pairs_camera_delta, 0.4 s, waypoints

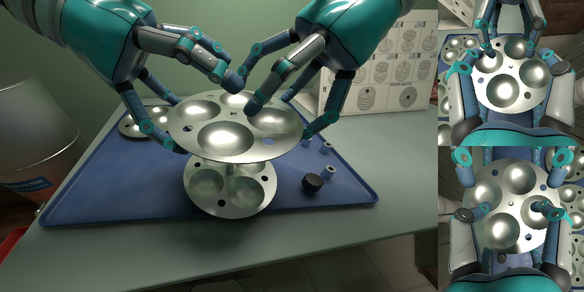R 63 -52 196, -58 63 52, 53 -19 83, 85, tips 0 -49 124, 49 0 123, 0 50 123, -50 0 123. L -20 -58 184, 79 42 44, 47 4 -88, 114, tips 0 64 123, 64 0 123, 0 -64 123, -64 0 123. Base. Head -6 42. Camera 257, 0 -74 -67

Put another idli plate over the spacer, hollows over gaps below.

R: position x=+0 y=+1 z=+1 grip=-1 thumb thumb_x=+0 thumb_y=+1 thumb_z=+0 index index_x=+0 index_y=+0 index_z=+0 middle middle_x=+0 middle_y=-1 middle_z=+0 ring ring_x=+1 ring_y=+0 ring_z=+0 | L: position x=+0 y=+1 z=+1 grip=+1 thumb thumb_x=+0 thumb_y=+1 thumb_z=+0 index index_x=-1 index_y=+0 index_z=+0 middle middle_x=+0 middle_y=-1 middle_z=+0 ring ring_x=+0 ring_y=+0 ring_z=+1 | base forward=+0 left=+0 turn_left=+0.0
